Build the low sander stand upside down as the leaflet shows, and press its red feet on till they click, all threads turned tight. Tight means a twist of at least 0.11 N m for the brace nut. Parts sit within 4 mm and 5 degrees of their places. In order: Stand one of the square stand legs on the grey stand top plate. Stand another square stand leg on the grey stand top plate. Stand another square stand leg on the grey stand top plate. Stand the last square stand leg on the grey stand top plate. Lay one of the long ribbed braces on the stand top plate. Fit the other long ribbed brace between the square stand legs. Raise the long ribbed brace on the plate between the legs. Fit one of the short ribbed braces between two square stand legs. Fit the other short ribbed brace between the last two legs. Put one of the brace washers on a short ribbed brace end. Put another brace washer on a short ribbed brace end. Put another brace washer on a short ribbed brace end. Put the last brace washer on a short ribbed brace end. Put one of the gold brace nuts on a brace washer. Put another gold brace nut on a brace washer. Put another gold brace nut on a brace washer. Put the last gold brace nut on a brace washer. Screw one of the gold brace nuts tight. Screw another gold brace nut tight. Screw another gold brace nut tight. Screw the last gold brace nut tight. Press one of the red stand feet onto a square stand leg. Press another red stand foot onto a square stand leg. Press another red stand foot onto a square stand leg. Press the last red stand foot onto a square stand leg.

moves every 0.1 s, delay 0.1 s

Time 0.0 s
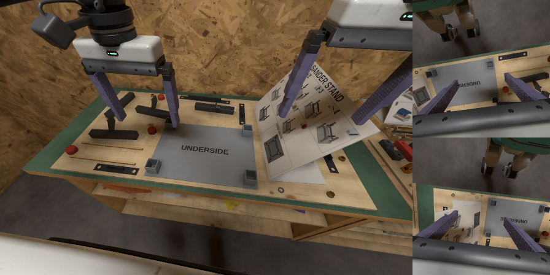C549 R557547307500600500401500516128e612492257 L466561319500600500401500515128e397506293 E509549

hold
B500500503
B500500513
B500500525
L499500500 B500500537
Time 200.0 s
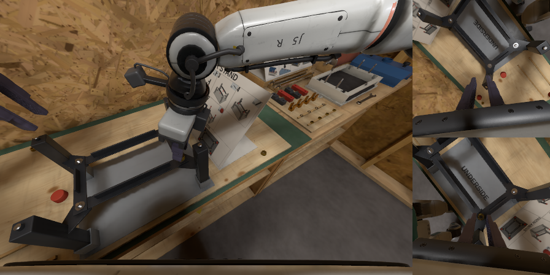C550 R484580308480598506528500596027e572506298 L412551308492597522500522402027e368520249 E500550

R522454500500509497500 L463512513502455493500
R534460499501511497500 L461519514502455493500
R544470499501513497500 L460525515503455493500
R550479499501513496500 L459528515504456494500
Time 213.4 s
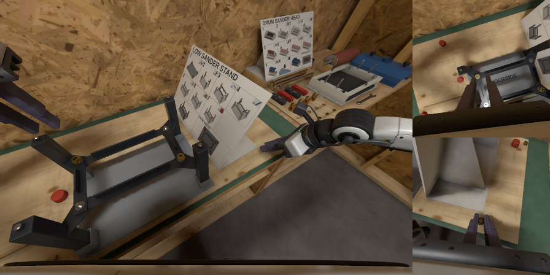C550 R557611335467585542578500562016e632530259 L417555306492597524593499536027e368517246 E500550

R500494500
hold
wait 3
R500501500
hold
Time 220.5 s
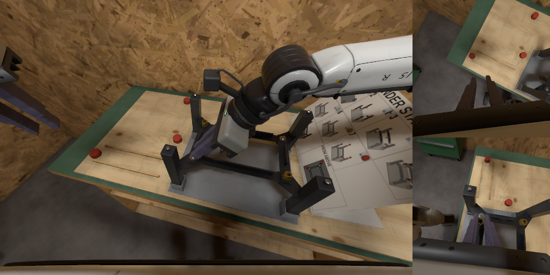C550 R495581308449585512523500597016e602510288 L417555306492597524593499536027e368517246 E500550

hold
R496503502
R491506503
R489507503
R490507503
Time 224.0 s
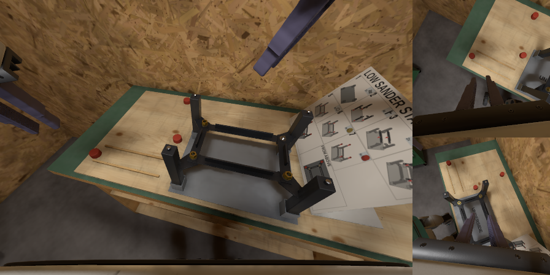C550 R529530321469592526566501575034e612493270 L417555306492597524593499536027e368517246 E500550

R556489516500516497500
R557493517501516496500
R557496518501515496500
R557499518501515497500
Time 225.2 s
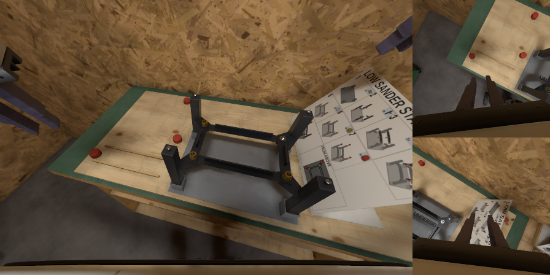C550 R608531344503591541599491512034e628504254 L417555307492597524593499536027e368517246 E500550

R553520516504514499500
R552522515505514499500
R551525515505513499500
R549527515505513499500
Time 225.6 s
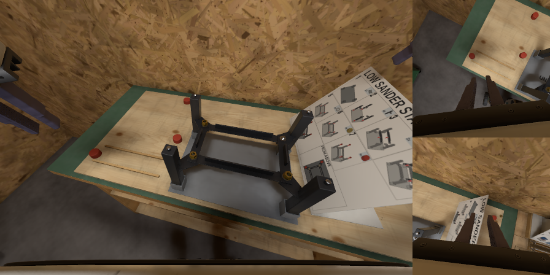C550 R632541350513588545599490490034e631510251 L417555306492597524593499536027e368517246 E500550

R548530515505513499500
R546533514506513499500
R544535513506512499500
R541538512506512499500
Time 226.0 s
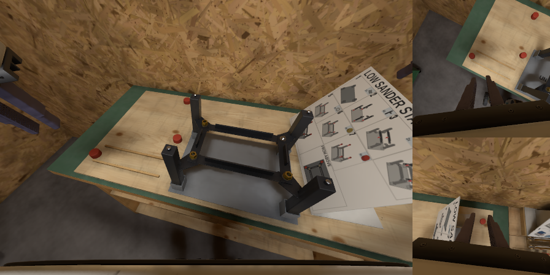C550 R653555356523585548595491470034e633516251 L417555306492597524593499536027e368517246 E500550

R538541512506512500500e500508502
R535544511507511500500
R531545510507510500500
R527549509506509500500
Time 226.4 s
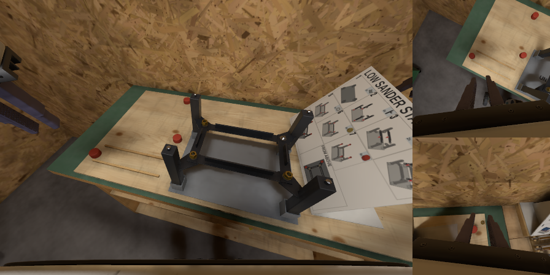C550 R670574361532580550588494453034e633520253 L417555306492597524593499536027e368517246 E500550

R522551508506509500500
R516554507505508500500
R511554505505507500500
R505546503504505500500
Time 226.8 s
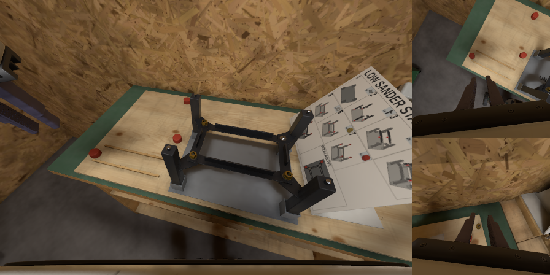C550 R680597364539576551581498442034e632527258 L417555306492597524593499536027e368517246 E500550

R501534502503503500500
R499518502
hold
hold
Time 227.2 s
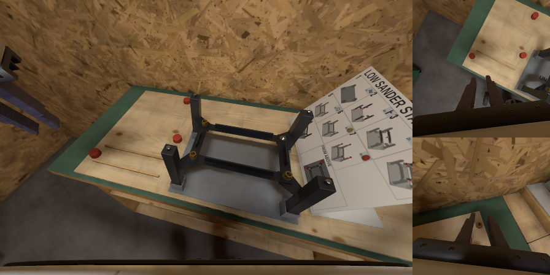C550 R681609364541574553579500438034e630533262 L417555306492597524593499536027e368517246 E500550

hold
hold
R500508500
R499515499
R499517500
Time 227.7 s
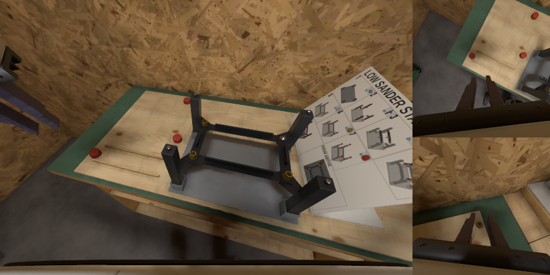C550 R681611364541575552579500438034e630533262 L417555306492597524593499536027e368517246 E500550

R500515500e496502506
R500512500e497503506
R500508500e498503503
R499505500
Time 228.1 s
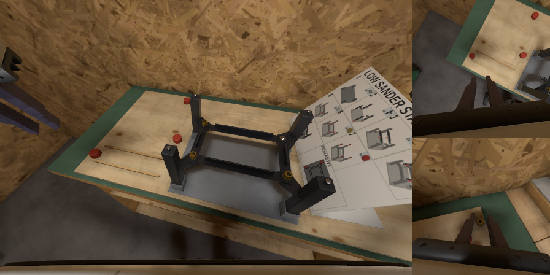C550 R681617364541575552579500438034e629535265 L417555306492597524593499536027e368516246 E500550

hold
hold
R500500500500500500477
hold
hold
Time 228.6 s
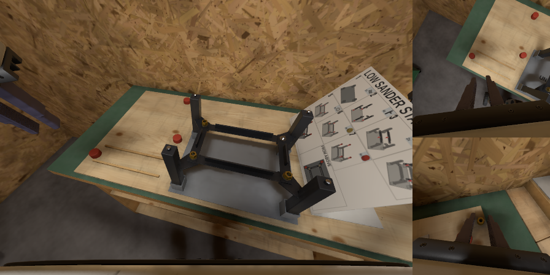C550 R680618364541574553579500438034e629536265 L417555306492597524593499536027e368517246 E500550

hold
R500499500
R500494500
R500486500500500500493
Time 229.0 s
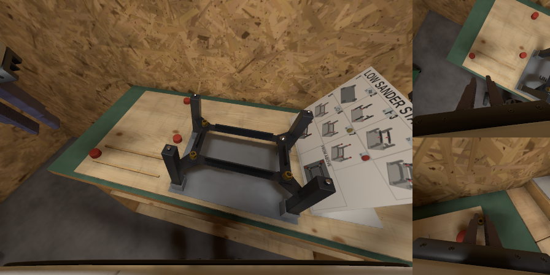C550 R680618364541575552579500438016e629536265 L417555306492597524593499536027e367517246 E500550

R500478500
R501475500
R500484500
R500495500
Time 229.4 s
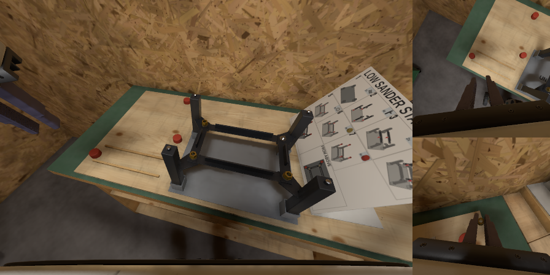C550 R680608364541574553579500438016e630532262 L417555306492597524593499536027e368517246 E500550

hold
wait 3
R500501499
hold
hold
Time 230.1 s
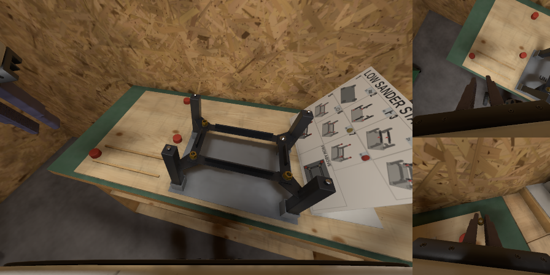C550 R680608364541575553579500438016e631532262 L417555306492597524593499536027e368517246 E500550

hold
R499484500
R498466499
R495453498500501500500
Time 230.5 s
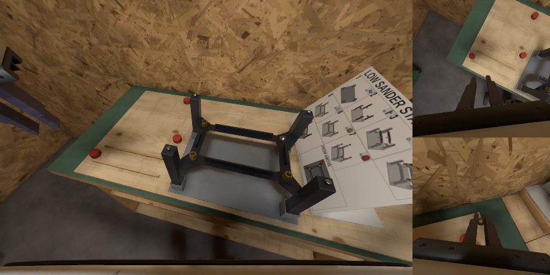C550 R680603364541574553579500438016e631531260 L417555306492597524593499536027e367517246 E500550

R492446497500502500500
R487445496500502501500
R482446494500502501500e503484488
R476449492500503500500
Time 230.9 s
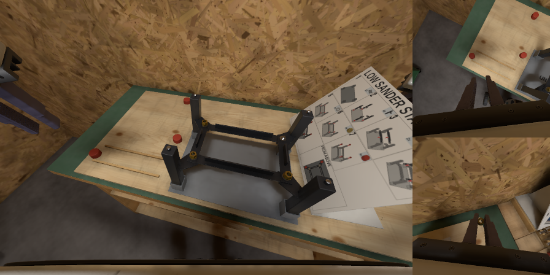C550 R676583363542575552578501437016e634525254 L417555306492597524593499536027e368517246 E500550

R471453490499503500500
R466457488499503500500
R461461487500504500500
R457467486500504500500
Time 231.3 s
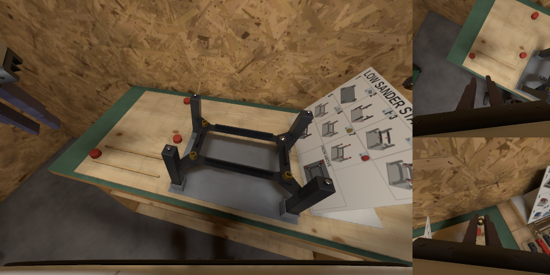C550 R662559357544574550574500433016e634520250 L417555306492597524593499536027e367517246 E500550

R453472485499504501500e497487500
R450478484499504501500e495485504
R447483483499504500500
R446488483499504500500
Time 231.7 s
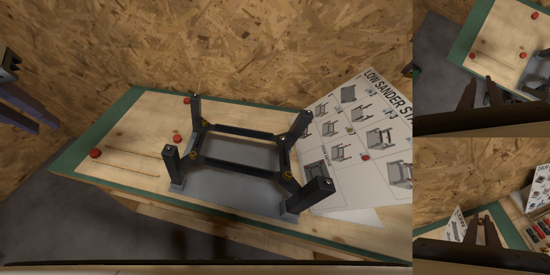C550 R641547350547574547570501429016e634515249 L417555306492597524593499536027e368517246 E500550

R445493483499504501500
R445498483499504501500
R444502483499504501500e486481518
R444506482499504501500e483480520
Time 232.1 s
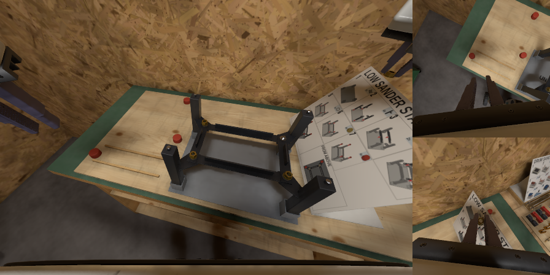C550 R617543343550574544566501425016e630509255 L417555306492597524593499536027e368517246 E500550

R445510482499504500500e480482523
R445515483499504500500e476483527
R445518483499504501500e471477526
R447522483499504501500e467477526
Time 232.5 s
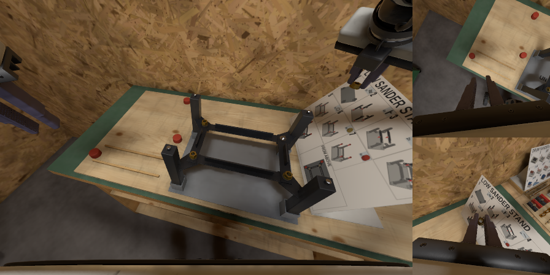C550 R596547336553574542562500421016e621501264 L417555306492597524593499536027e368517246 E500550

R450526483499504501500e462477525
R453531484499504501500e459484526
R456534486500504501500e460495529
R463541488500503500500
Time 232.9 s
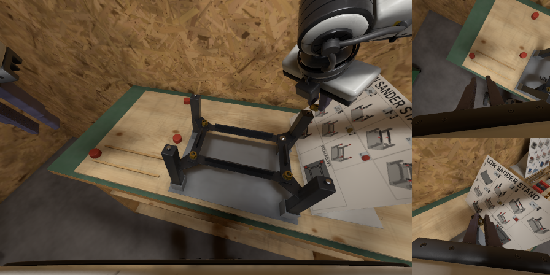C550 R571560328556574538556500417016e604491276 L417555306492597524593499536027e368517246 E500550

R470545490500503500500
R480541494500503501500
R490532497
R497517499
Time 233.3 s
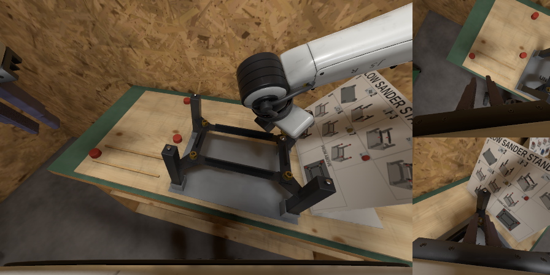C550 R560576324558574535552500415016e589497289 L417555306492597524593499536027e368517246 E500550

R499505499
hold
hold
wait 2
R500499501
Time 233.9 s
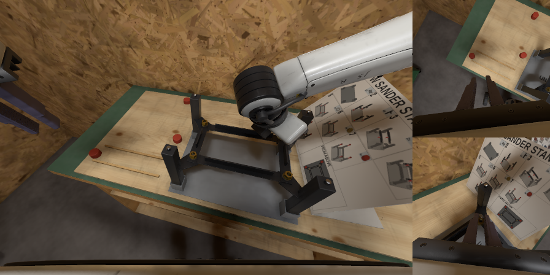C550 R559580324557574535552500415016e588499291 L417555306492597524593499536027e368517246 E500550

hold
hold
hold
R505503503
R510506506
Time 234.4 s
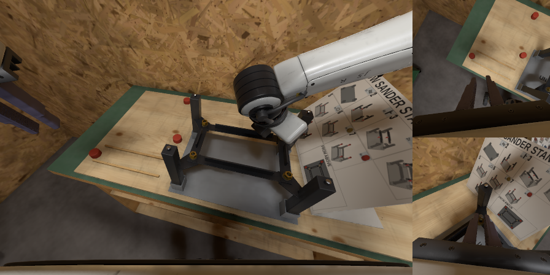C550 R559580324557574535552500415016e588499291 L417555306492597524593499536027e368517246 E500550

R512507507
R511507506
R506505504
R502503501
